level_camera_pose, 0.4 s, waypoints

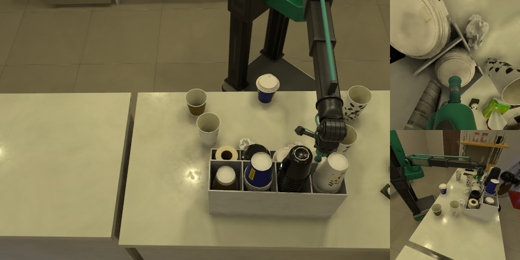R 366 1192 595, 0 100 0, 38 0 92, 0. Camera 1337, -4 85 52, 100 5 0
R591798399500600500538500592000

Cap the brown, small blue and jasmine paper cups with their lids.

R591804399500600500538500592000
